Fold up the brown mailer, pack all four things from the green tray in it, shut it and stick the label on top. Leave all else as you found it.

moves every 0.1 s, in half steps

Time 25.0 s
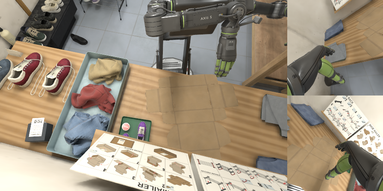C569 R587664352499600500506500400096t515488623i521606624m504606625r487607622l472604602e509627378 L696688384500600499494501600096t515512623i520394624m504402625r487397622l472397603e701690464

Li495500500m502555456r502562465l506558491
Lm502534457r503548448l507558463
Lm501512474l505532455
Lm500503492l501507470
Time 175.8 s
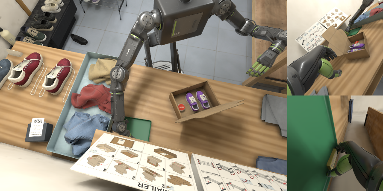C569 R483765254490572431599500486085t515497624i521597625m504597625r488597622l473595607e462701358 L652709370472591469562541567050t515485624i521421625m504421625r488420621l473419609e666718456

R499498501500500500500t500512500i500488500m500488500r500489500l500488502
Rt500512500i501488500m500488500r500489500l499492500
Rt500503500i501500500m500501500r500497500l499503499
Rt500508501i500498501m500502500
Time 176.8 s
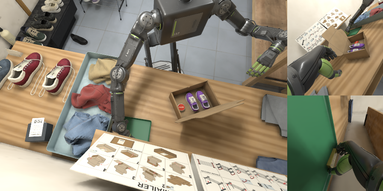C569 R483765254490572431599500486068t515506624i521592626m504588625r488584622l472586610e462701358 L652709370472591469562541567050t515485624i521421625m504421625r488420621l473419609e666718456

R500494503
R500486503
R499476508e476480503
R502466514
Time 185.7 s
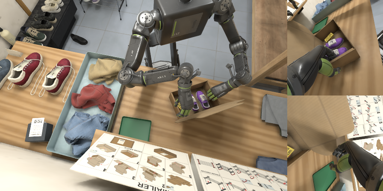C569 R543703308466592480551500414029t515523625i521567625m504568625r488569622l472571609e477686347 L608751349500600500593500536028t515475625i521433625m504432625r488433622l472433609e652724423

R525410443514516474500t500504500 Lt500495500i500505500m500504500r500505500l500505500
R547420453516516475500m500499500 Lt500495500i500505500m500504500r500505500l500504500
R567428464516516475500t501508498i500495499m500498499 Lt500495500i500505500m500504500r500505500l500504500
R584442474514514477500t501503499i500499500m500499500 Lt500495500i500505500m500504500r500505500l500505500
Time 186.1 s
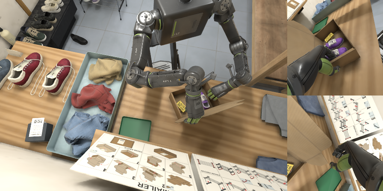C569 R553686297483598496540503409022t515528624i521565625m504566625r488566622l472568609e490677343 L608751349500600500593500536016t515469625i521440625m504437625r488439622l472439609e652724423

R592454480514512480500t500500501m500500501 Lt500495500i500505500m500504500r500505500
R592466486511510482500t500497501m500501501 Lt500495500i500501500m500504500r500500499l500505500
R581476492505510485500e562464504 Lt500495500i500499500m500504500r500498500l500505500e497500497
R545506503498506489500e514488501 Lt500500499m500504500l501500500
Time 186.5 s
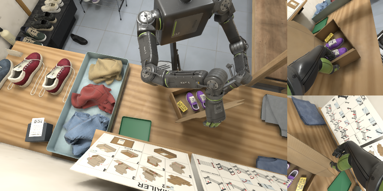C569 R571679294495600505534507406021t515528625i521565625m504566626r488566622l472568609e508668343 L608751349500600500593500536009t515465625i521442626m504441625r487441622l472442609e652724423

R509536510493502493500e479520497 L500498503t500500499m500505500
R491556514492500497500i500501500 Lt501488496i500506498m500502499r500502499l501502499
R489560515492500497500 Lt502477492i499512496m500503497r500503499l500502500
R492560518489500496500 Lt503469487i499515494m500506496r500504499l500501500
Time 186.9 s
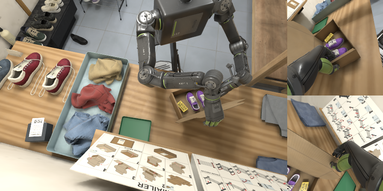C569 R575689296500600500533500406022t515528624i521565625m504566626r488566622l472568609e502675342 L609751349500600500593500536005t515463624i521444625m504443625r487441621l472443609e652724423

R492558518486500496500 Lt503472488l501502499
R493538514475500493500 Ll501503499
R495516510464500486500 Lr501503499
R494502508460500485500e462546512 Ll500502499
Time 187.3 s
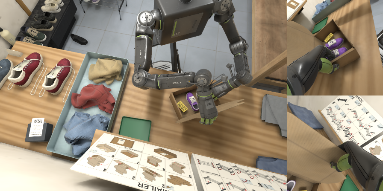C569 R574698298506598481532480407022t515528624i521566625m504566626r488566622l472568609e493686344 L609751349500600500593500536004t515462624i521444625m504442625r487442621l473443609e652724423

R494502508457500485500
R495502507457500485500
R497504505458500486500
R498506504457502485500
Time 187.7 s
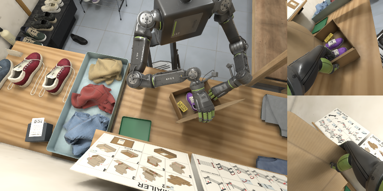C569 R574698299517586452528449419024t515526625i521567625m504566626r488566622l472568609e486695347 L609751350500600500593500536004t515462624i521443625m504443625r488442621l472442609e652724423

R497508503457502485500t500502500i500498500
R497512503456500486500t500503500e473542524
R497516503456500486500t500504500e477542526
R497518500456500486500i501496500e484544527
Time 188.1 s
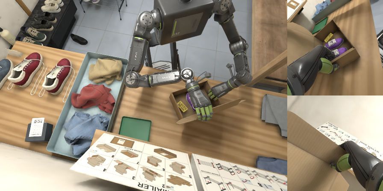C569 R574698299525564427521423440025t515527625i521568626m504566626r488566622l472568609e481704352 L609751349500600500593500536004t515462624i521444625m504443625r488442621l472442609e652724423

R497520500454500484500t500504500e490546528
R496520498454502484500t500504499i500495499e494544527
R497522497456502486500e501540526
R499522496456502486500t499503499e509536522
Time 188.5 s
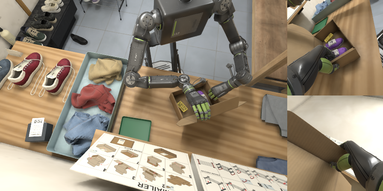C569 R574700299531534411511406468022t516528625i521565625m504566626r488566622l472568609e479713357 L609751349500600500593500536004t515462624i521443625m504442625r488442621l472442609e652724423

R498522494456502486500e515530516
R498524494456502486500e523524511
R499524493456500486500e532518506
R499520493460500488500e535512501
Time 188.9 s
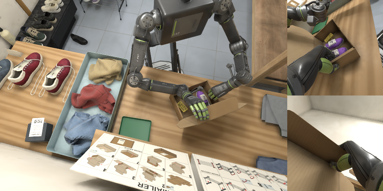C569 R574702298532505406502400495020t515530624i521565625m504566626r488566622l472568609e483718360 L609751349500600500593500536004t515462624i521443625m504442625r488442621l472442609e652724423

R498518494467500489500
R497510497481502493500t500499500 Lr500503499l502502500
hold
R497500497t500498500
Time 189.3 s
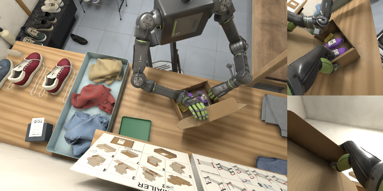C569 R574704298533485407495401515020t515529624i521564625m504566626r488566622l472568609e488719360 L609751349500600500593500536004t515462624i521443625m504442625r488442621l473442609e652724423

Ri500499500
Rt500493500i500505500m500505499r500506500l500506500
R499494499511500504500t500486500i499515500m500513499r500513500l500514500
R499488501526500509500i499517500m500513500r500513500
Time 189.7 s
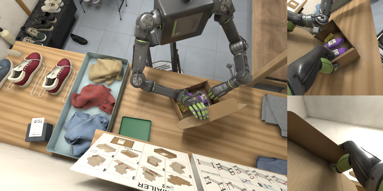C569 R575704298533491406497400508038t514521624i521574625m504574625r488574622l472578609e487719360 L609751349500600500593500536004t515462624i521443625m504443625r488442621l473442609e652724423

R498484504538500512500t501489500i499515499
R498482507543500515500t501492500
R499476508543498515500t501494500i500504500e476480491 Lt503474489r500504498l500502499
R502474509543498515500i501500501e485472484
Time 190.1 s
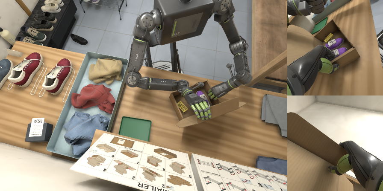C569 R574702299533520408507402481055t515512624i520586624m504579625r488580622l472582609e480717360 L609751349500600500593500536004t515462624i521443625m504443625r487442621l473443609e652724423

R502474509544498517500t500501500i501498501e496470480
R501476510544498517500t500502500i501496500e501466477
R499476511544500517500t500503500i500495500e507458472
R496470514544500517500i500495500
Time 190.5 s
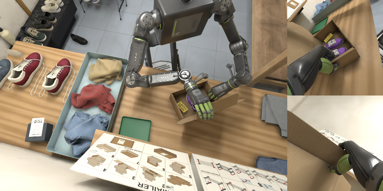C569 R575697301528557422519418447052t516514624i521582625m504579625r488580622l472582609e480709355 L609751349500600500593500536004t515462624i521443625m504443625r487443621l473443609e652724423

R490454525540500515500
R485436537533500513500
R484422549522498510500e517444471
R484416551515498505500e520444474
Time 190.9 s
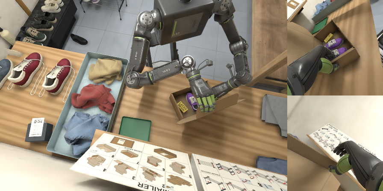C569 R571683309523574437526432431050t516514624i521579625m504580625r488580622l472582609e484698349 L609751349500600500593500536004t515462624i521443625m504443625r487443621l473443609e652724423

R484430546508500503500e518456481
R485446540507500502500
R487462533507500502500 L503498495499504499500
R488474526 L508496488500512500500
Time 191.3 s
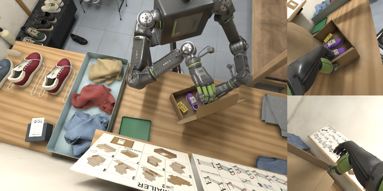C569 R568673317522577441527437427050t516514624i521579625m504580625r488580622l472582609e487690346 L609751349500600500594500533004t516462624i521443625m504443625r487443621l473443609e652724423

R495486515 L510496481500516500500
L508496479499518501500t502475489i499515494r501503499l500501500
L510496481499520501500
R497498503 L511496479500520500500
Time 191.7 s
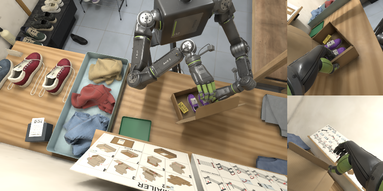C569 R568672318522578441527437427050t516514624i521579625m504580625r488580622l472582609e488689345 L612751344499600500598501520004t516462624i522442625m504443625r488444620l473444609e650721416

L510496478499520499500t501475489i498517493
L508496479500520500500
L507496481500520500500
L506496479500518500500
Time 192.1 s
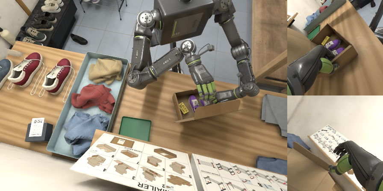C569 R568672318522578441527437427050t516514624i521579625m504580625r488580622l472582609e488689345 L614751339500600500600500505004t516461624i519442625m504443625r488445620l473444609e648717409

L505496482499516499500
L504496483499514499500
L502496493500508500500
Lt500476490
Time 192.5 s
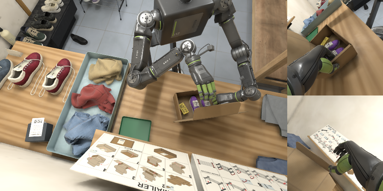C569 R568672318522578441527437427050t516514624i521579625m504580625r488580622l472582609e488689345 L615751336500600501600500497004t516462624i519442625m504444624r488445620l473444609e646713404

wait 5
Lt499476489i501518492m501505498
hold
hold
Lt499488496i500509497m500503499
L498496504t499500500i499500500m499500500
Lt500502500i499498500m499498500r500498500l500498500
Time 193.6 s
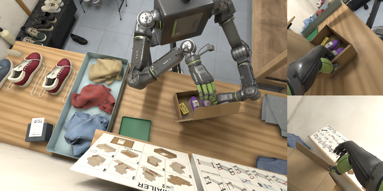C569 R568672318522578441527437427050t516514624i521579625m504580625r488580622l472582609e488689345 L615751336500600500600500497006t516463625i519441626m504443625r488445620l473444609e646714404

Lt500504500i499496500m500496500r500495500l500495500
L499496501t500511499i500490499m500489500r500488501l499488500
Lt499521499i501482499m500482500r500482501l499481501
R500498503 Lt499517500i501486500m500487500r500486501
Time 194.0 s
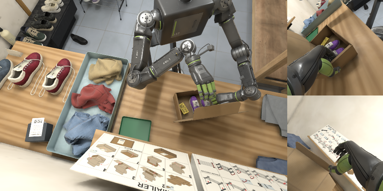C569 R568672318522578441527437427050t516514624i521579625m504580625r488580622l472582609e488689345 L615750336500600500600500497035t516478624i519427625m504429625r488430621l472428610e646713404

Lt499510500i501492500m500491500r499489501l500489500
Li501499500
Li501500500
Lr500499500
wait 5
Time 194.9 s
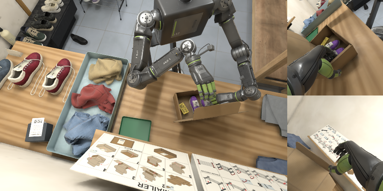C569 R568672318522578441527437427050t516514624i521579625m504580625r488580622l472582609e488689345 L615750336500600500600500497046t515484624i521423625m504423625r487423622l472421609e646713404

L500492503
L500482503
L499464501
L499448501
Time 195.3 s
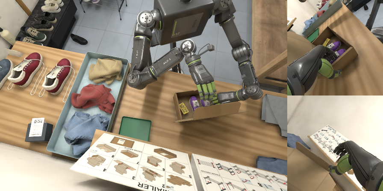C569 R568672318522578441527437427050t516514624i521579625m504580625r488580622l472582609e488689345 L615745336500600500600500497046t515484624i521423625m504423625r487423622l472421609e646712403

L499438501
L500436503
L499438501e515466487
L499446501e518464490
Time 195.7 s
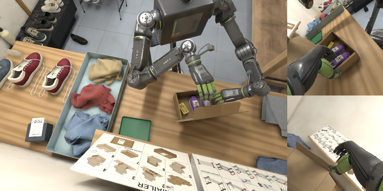C569 R568672318522578441527437427050t516514624i521579625m504580625r488580622l472582609e488689345 L614732336500600500600500497046t515484624i521423625m504423625r487423622l472421609e649707401

L500462503
L500482503
hold
hold
hold
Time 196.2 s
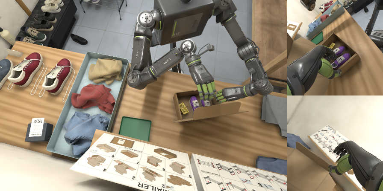C569 R568672318522578441527437427050t516514624i521579625m504580625r488580622l472582609e488689345 L615729336500600500600500497046t515484624i521423625m504423625r487423622l472421609e650704400

hold
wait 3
B498504498
B494514491
L501498504 B487528481
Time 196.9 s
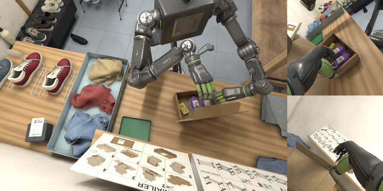C569 R567672320521578441525437426050t516514624i521579625m504580625r488580622l472582609e489689347 L614729337500600501600500495046t515484624i521423625m504423625r487423622l472421609e652704401

B482541472
B479548468
B478550467
B480546470
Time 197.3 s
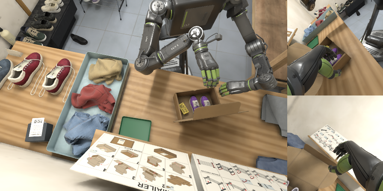C569 R575671335515577438519437425050t516514624i521579625m504580625r488580622l472582609e497689367 L623729347500600500599500486046t515484624i521423625m504423625r487423622l472421609e663704406

B484537475
B490523484
hold
hold
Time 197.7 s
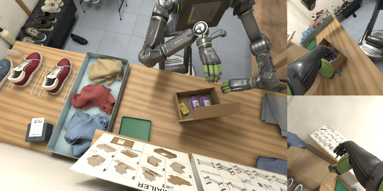C569 R577672339512578438516437424050t516514624i521579625m504580625r488580622l472582609e501689378 L626729349500600500598500482046t515484624i521423625m504423625r487423622l472421609e669704407

hold
hold
hold
hold
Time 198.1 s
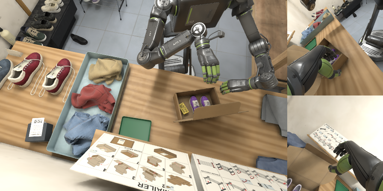C569 R576672338513578438515437424050t516514624i521579625m504580625r488580622l472582609e501689377 L624729349500600500598500482046t515484624i521423625m504423625r487423622l472421609e670704407

hold
hold
hold
hold
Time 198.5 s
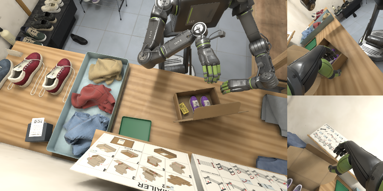C569 R576672339513578438516437424050t516514624i521579625m504580625r488580622l472582609e501689377 L625729349500600500598500482046t515484624i521423625m504423625r487423622l472421609e670704407

R487512498511500488500 L501496507510488505500
R478526493520500474500 L505494512519476512500
R468536488526502466500 L506494510526468517500
R463542485531502462500 L506492510530464519500
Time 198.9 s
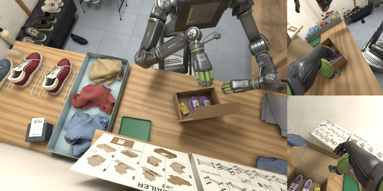C569 R572679337528583451504448415050t516514624i521579625m504580625r488580622l472582609e496695381 L625728351489598515599511501046t515484624i521423625m504423625r487423622l472421609e671706409

R460544482531500459500 L506492510532462518500
R457542482532500458500 L506490510532462518500
R457538482531500459500e453540547 L505490509533462519500
R456536480531498459500e455532548 L505488506533462519500
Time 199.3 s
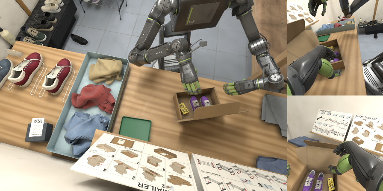C569 R564688333553579471491471405050t516514624i521579625m504580625r488580622l472582609e486706391 L626726353468589532592521533046t515484624i521423625m504423625r487423622l472421609e673710413

R456534480532500458500e459530547 L505488503532462518500
R455532479532500458500 L506488500530462519500
R455532476532500458500 L506486498531462520500
R455530476532500461500 L504484496533462519500
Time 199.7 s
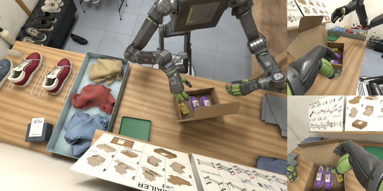C569 R556695329574566487486496401050t516514624i521579625m504580625r488580622l472582609e478712400 L626723353449576539578522559046t515484624i521423625m504423625r487423622l472421609e675714418

R452530476532500461500 L505482493533462519500
R449528473531500459500 L506480492530462519500
R445530471532502458500 L505480490532462518500
R445530471532500458500 L505480488533462519500
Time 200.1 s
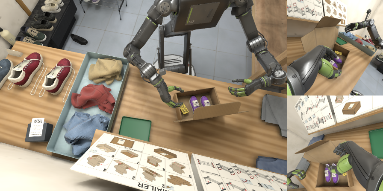C569 R544701323592538501490527404050t516514624i521579625m504580625r488580622l472582609e476716406 L627718350426556537551512585046t515484624i521423625m504423625r487423622l472421609e677717423

R444528470532500461500 L505478488531462520500
R445526468532500461500 L507478486531462520500
R451522471528500465500 L508480485533462519500
R459516478523500472500 L510482484533462519500
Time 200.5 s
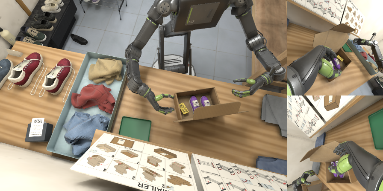C569 R534706317599513506499548412050t516514624i521579625m504580625r488580622l472582609e479718406 L627714347411538527528498596046t515484624i521423625m504423625r487423622l472421609e679720429

R477508489512500484500 L512482481533462519500
R493500498503500495500 L514482480533462519500
L517482477533460519500e516496518
L520482474531460520500
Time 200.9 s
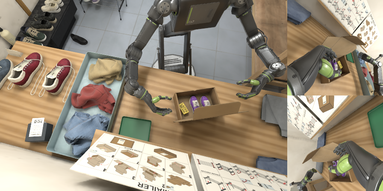C569 R531707315600505507503553415050t516514624i521579625m504580625r488580622l472582609e480718405 L631709340402518503498473596046t515484624i521423625m504423625r487423622l472421609e682721434

L521484473533462519500
L522484470532462518500
L520484471527466516500
L515488478523472514500
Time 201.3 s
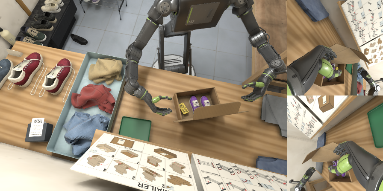C569 R531707315600505507503553415050t516514624i521579625m504580625r488580622l472582609e480718405 L635706334402508483481454586046t515484624i521423625m504423625r487423622l472421609e684719435

L508492488514484509500
L503494497
hold
L500498503500500500500
hold
L500498503
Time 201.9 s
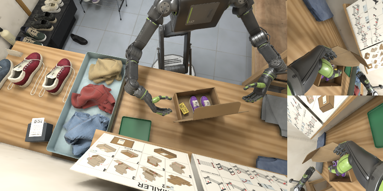C569 R531707315600505507503553415050t516514624i521579625m504580625r488580622l472582609e480718405 L636705332403505476477447582046t515484624i521423625m504423625r487423622l472421609e685718435

R501498501e483486502
Re464472505
Re460464506
Re463462506
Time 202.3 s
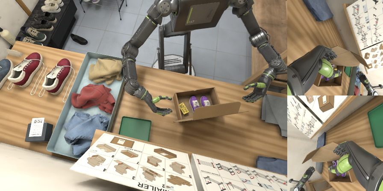C569 R531707315600505507503552415050t516514624i521579625m504580625r488580622l472582609e474713407 L636705332403505476477447582046t515484624i521423625m504423625r487423622l472421609e685718435

R500496503e466462504
Re470462502
Re474462501
hold
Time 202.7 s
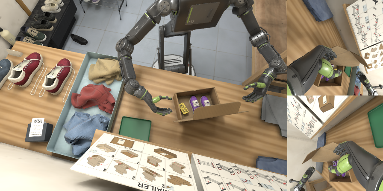C569 R531707315600505507503552415050t516514624i521579625m504580625r488580622l472582609e467705408 L636705332403505476477447582046t515484624i521423625m504423625r487423622l472421609e685718435

hold
hold
hold
Rt515508501i501511500m500504501r500501500
Rt540527494i502532495m500520502r499512500l499504499
